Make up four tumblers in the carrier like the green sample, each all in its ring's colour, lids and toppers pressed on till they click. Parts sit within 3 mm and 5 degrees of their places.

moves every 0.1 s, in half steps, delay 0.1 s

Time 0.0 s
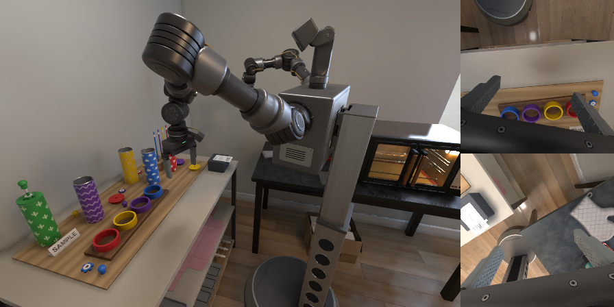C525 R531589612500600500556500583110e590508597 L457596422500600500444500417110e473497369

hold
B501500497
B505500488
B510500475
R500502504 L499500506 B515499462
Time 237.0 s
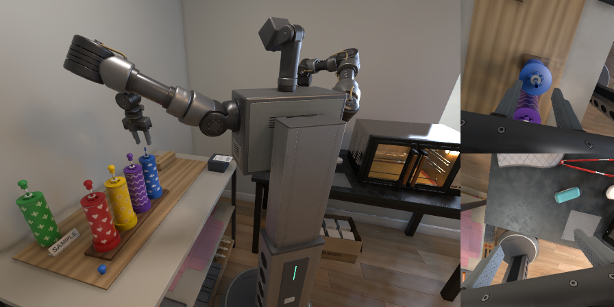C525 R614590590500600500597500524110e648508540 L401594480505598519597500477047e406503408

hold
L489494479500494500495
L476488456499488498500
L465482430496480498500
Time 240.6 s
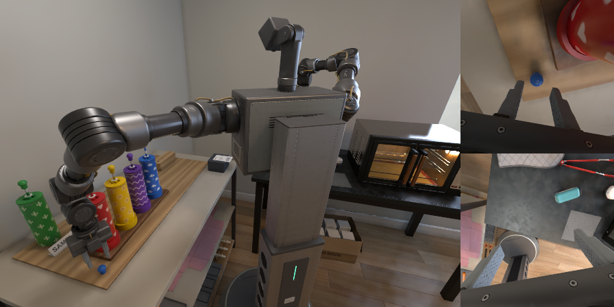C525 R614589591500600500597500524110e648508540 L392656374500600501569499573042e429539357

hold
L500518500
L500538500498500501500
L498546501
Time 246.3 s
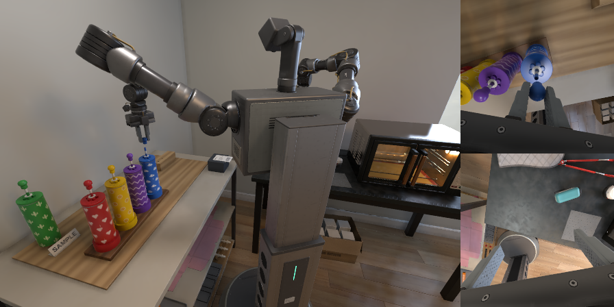C525 R613589590500600500597500524110e648508540 L402590480500600500569500573024e408496422

hold
hold
L496508500
L491518501
L491520501
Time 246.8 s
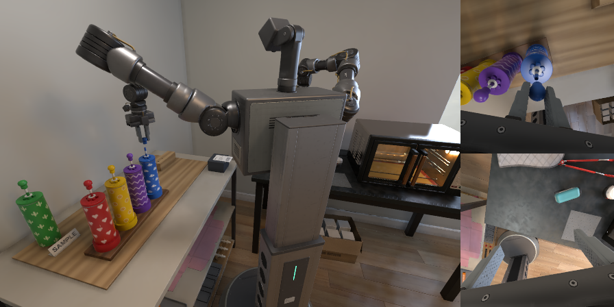C525 R614589590500600500597500524110e648508540 L402591480500600500569500573024e408497423

L496516500
L500512500
L502512499
L502512499
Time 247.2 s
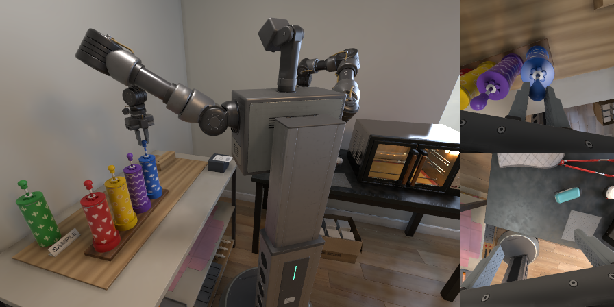C525 R613589591500600500597500524110e648508540 L400595480500600500569500573024e406499423

L500512500
hold
hold
hold
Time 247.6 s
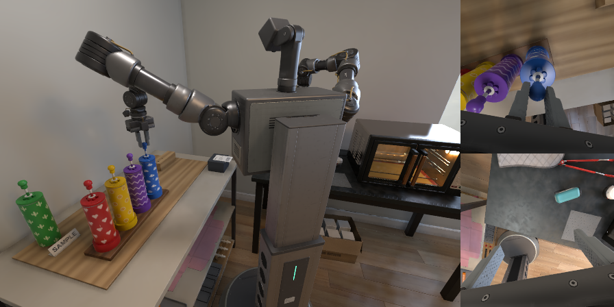C525 R613589590500600500597500524110e648508540 L401597480500600500569500573024e405500424

hold
L502506499
L502512499
L500516500
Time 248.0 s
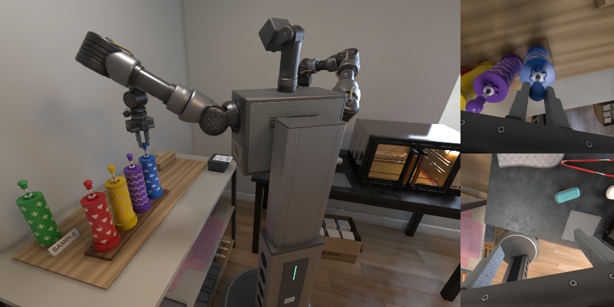C525 R614589590500600500597500524110e648508540 L401597480500600500569500573024e405500424

L500516500
hold
hold
hold
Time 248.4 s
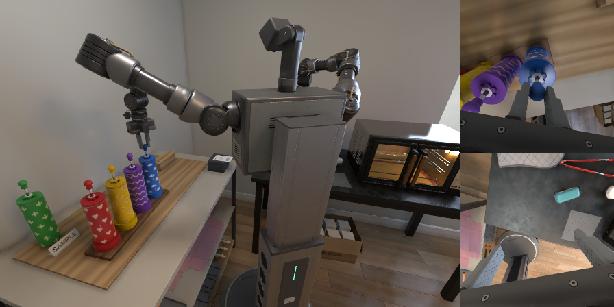C525 R614589590500600500597500524110e648508540 L401599480499600500569500573024e404501424

hold
L497506499
L499502498499500498513
hold
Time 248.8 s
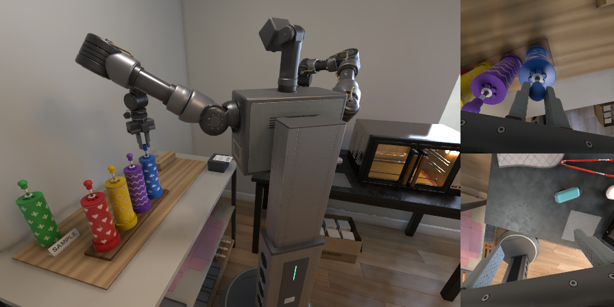C525 R614589590500600500597500524110e648508540 L401599480500600500569500573024e404501424

hold
hold
L502494499
L503474501
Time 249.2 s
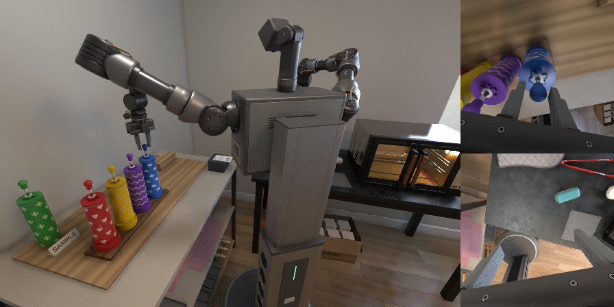C525 R613589591500600500597500524110e648508540 L401599480500600500569500573037e404502424

L503450501
L512434497
L527430490
L555432482
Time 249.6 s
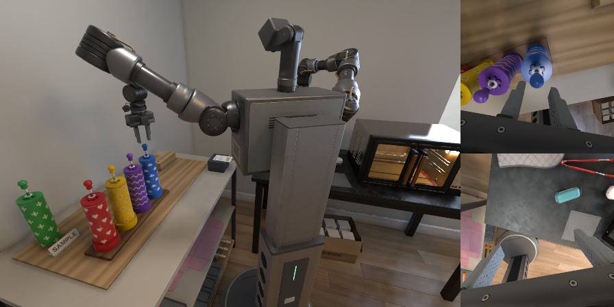C525 R613589591500600500597500524110e648508540 L402589480500600500569500573037e408497422

L573440477
L570454476
L552470481498500501500
L527486490
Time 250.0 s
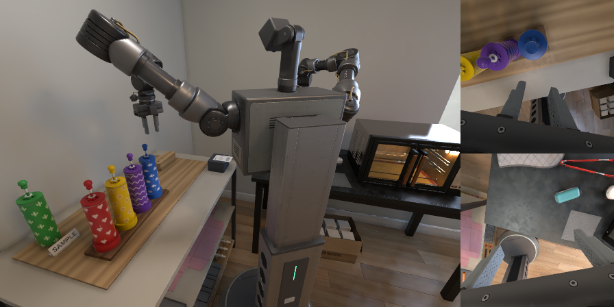C525 R614589590500600500597500524110e648508540 L416578475500600500569500573037e415489416

hold
hold
hold
L500500500
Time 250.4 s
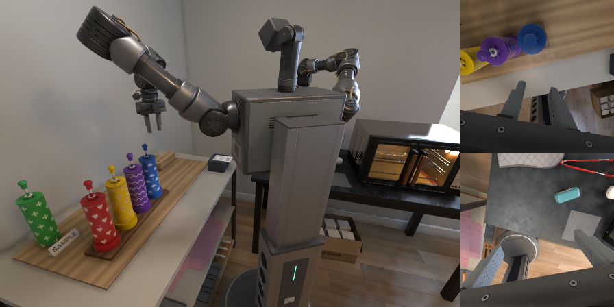C525 R613589591500600500597500524110e648508540 L417577475499600499569501573037e417487414

hold
hold
hold
hold
hold
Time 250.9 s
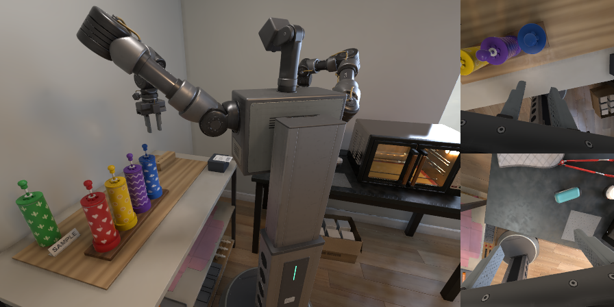C525 R614589590500600500597500524110e648508540 L418577475499600499569501573037e416487415

hold
hold
hold
hold
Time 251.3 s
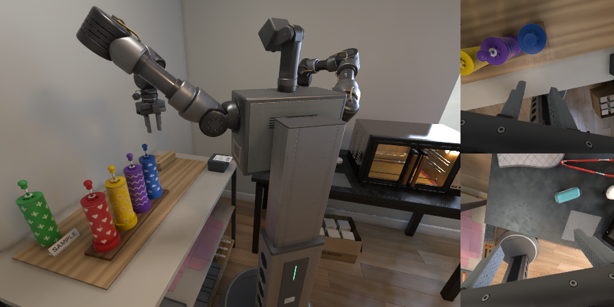C525 R614589590500600500597500524110e648508540 L417577475500600499569501573037e416487415

hold
hold
hold
hold
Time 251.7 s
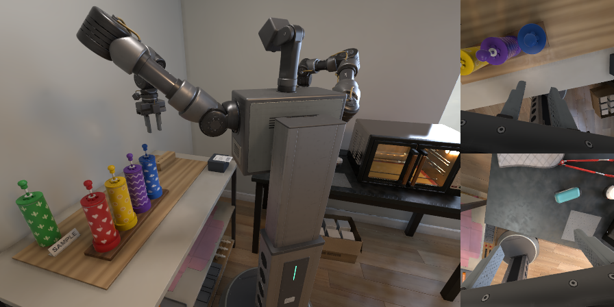C525 R614589590500600500597500524110e648508540 L417577475500600499569501573037e416487415

done
